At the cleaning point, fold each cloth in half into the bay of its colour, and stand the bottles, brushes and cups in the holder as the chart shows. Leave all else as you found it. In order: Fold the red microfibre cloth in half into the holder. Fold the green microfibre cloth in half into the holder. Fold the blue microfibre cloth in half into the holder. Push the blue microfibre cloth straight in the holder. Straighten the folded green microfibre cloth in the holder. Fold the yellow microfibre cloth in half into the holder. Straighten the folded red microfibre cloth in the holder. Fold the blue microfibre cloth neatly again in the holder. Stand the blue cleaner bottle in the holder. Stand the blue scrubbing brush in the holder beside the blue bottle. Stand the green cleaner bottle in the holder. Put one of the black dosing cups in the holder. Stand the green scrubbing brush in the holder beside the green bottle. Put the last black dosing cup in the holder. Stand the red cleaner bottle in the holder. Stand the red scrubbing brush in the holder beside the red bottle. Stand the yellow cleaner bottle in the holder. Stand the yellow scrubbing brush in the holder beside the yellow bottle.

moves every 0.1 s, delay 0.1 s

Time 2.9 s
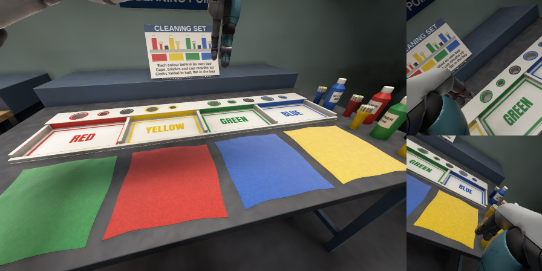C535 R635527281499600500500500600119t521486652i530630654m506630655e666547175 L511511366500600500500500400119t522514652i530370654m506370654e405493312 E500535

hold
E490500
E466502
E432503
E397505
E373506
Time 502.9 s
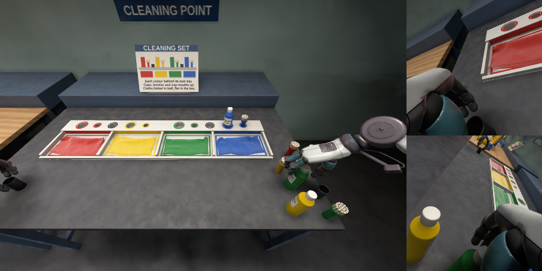C545 R597628325500600500402500522067t521514653i530602654m505602655e670540227 L292639326500600500547500412060t521482654i530402655m506402655e326520212 E500546

R500506500 L501505500
R500506500 L500504500
R500506500 L500504500
R500505500 L500504500500499500500
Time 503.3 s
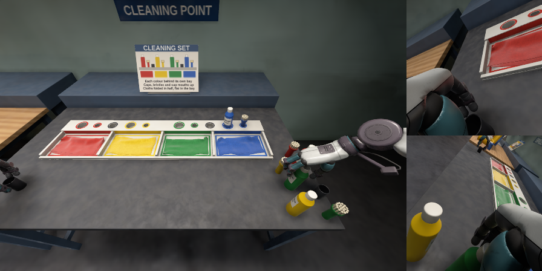C545 R597630325500600500402500522067t521514653i530602654m505602655e670540228 L292641326500600500547500412060t521482654i530402655m506402655e326521212 E500546

R500503500
hold
hold
Rt500502500i500498500m500498500 Lt500497500i500502500m500503500
Rt500505500i500495500m500494500 Lt500494500i500506500m500506500
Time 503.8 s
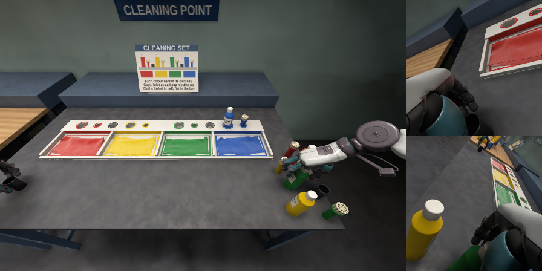C545 R597632325500600500402500522067t521514653i530602654m505602655e670540228 L292642326500600500548500412060t521482654i530402655m506402655e326522213 E500546

Rt500509500i500491500m500491500 Lt500491500i500509500m500509500
Rt500511500i500489500m500489500 Lt500489500i500511500m500510500
Rt500511500i500489500m500489500 Lt500489500i500511500m500511500
Rt500510500i500490500m500494500 Lt500490500i500506500m500506500
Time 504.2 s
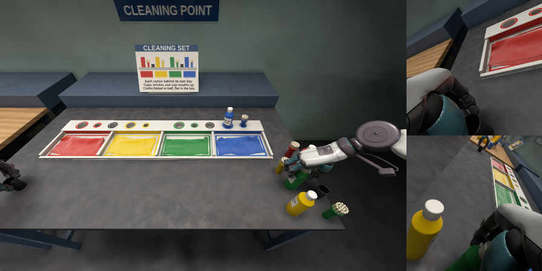C545 R597632325500600500402500522048t522523654i530592654m505591655e670540228 L292642326500600500548500412040t521472654i530412655m506412655e326521213 E500546

Rt500497500i500501500m500494500 Lt500501500m500506500
Rt500502499i500498499m501498499 Lt500496499i500504499m500501499
Rt501508498i500495499m501497499 Lt501491497i500508498m500503498
Rt501516497i500491498m501497498 Lt501489497i500506498m500501498
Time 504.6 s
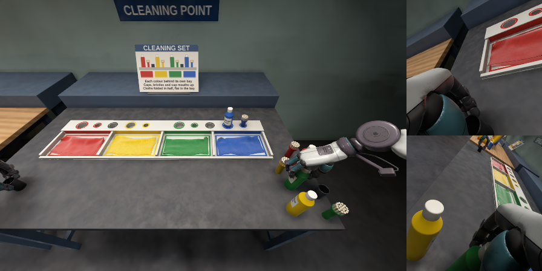C545 R597632325500600500402500522044t522523654i530589654m506587655e670540228 L292642326500600500548500412034t521471654i530416655m506417655e326521213 E500546

Rm500496498 Lt501488498i500508499m500504499
Rt501515497i499490498m500494498 Li500508498
Lt500489498
Lm501505499
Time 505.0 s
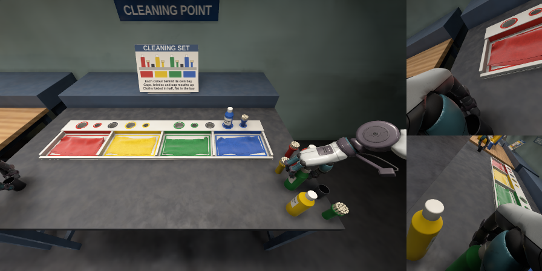C545 R597632325500600500402500522042t522526653i530588654m506587654e670540228 L292642326500600500548500412032t522469653i530417655m505417655e326521213 E500546

Lt501488497i499508498
hold
Lt501487497
hold
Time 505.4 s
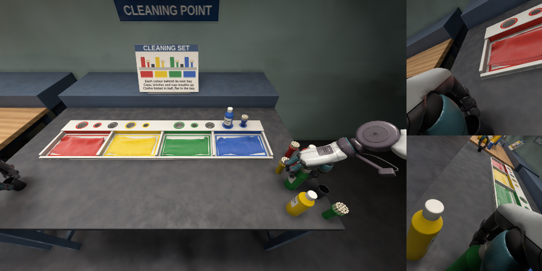C545 R597632325500600500402500522042t522526653i530588654m506587654e670540228 L292642326500600500548500412032t522469653i530417655m506417655e326521213 E500546

R500494500 L500496500i500509498
R500485500500501500500 L500488500t501486497m500505498
R496476500 L501479502500501500500
R489469499 L504474505
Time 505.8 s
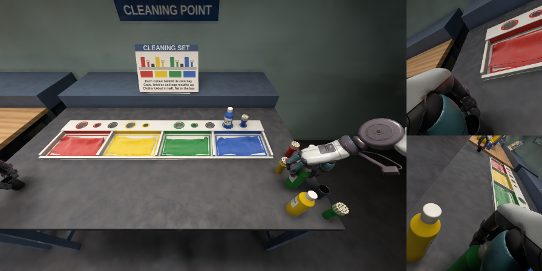C545 R597628325500600500403500522042t522526653i530588654m506587654e670540227 L292639326500600500548500412032t522469653i530417655m506417655e326520212 E500546

R479468499500501499500 L508475510
R470473499500502499500 L512478516500501499500t501485497
R462479500500503500500 L514483520500502499500i499510498
R457483501 L516486523500502500500
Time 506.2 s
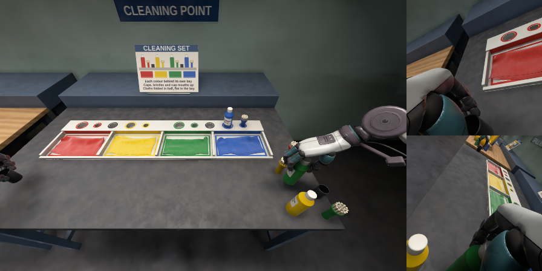C545 R588617325501600500403501524042t522526653i530588654m506587654e670539228 L296630331500600500547500412032t522469653i530417655m506417655e327517211 E500546

R455486504500502500500e497489529 L517489523500502500500
R456489508500503500500e494486534 L518490524500502500500
R458490515501504501500e491484539 L518493524500503500500
R459494521501505501500 L518495524
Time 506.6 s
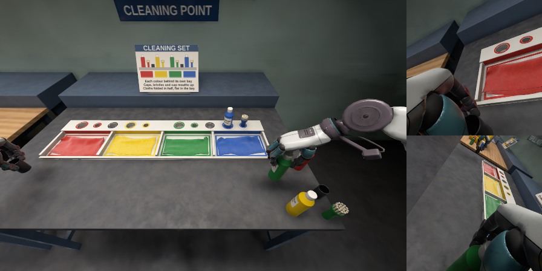C545 R570612327501600500404501528042t522526653i530588654m506587654e668535238 L303625340500600500544500410032t522469653i530417655m506417655e326521213 E500546

R460497526501506501500 L517497524500502500500
R460498528500506501500 L517497525500502500500
R461499529500506501500 L517499524500503500500
R461499529501505501500e477485548 L517498524
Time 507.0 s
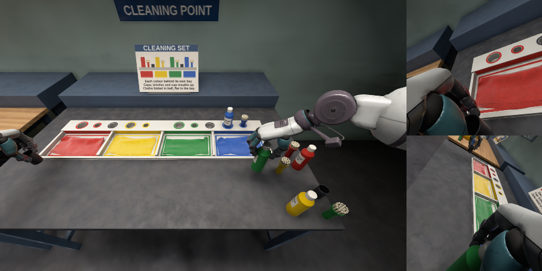C545 R554611337501600499406501535042t522526653i530588654m506587654e663530257 L310624350500600500541499409032t522469653i530417655m506417655e325528218 E500546

R461498530501505500500 L518499524501502500500
R461497530501506500500 L518497524501502500500
R461500529501506501500 L518500524500503500500
R461499529501506501500e471490541 L517498524
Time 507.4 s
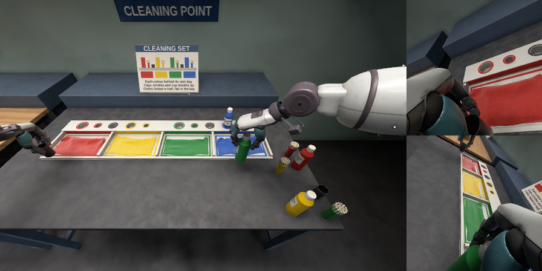C545 R540611348501600499409501541042t522526653i530588654m506587654e653524277 L317624358500600500539500408032t522469653i530417655m506417655e325536224 E500546

R462499530501506501500e470488539 L518498524500502500500
R462498530501506500500e468489538 L518498524501502500500
R461497530501505500500t500514498e466493537 L517497525501503500500
R461499530501505500500e466495535 L518499524
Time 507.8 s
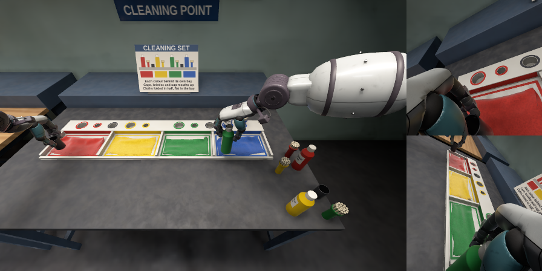C545 R523610361500600499413501549042t522526653i530588654m506587654e641520293 L325623369501600500536500407032t522469653i530417655m506417655e326545231 E500546

R462499532501506501500e464494533 L518498525500502501500
R464500532501506501500e463494531 L520500526500503501500
R465500533501507500500 L521500528
R465501533501507500500 L521501528500503500500
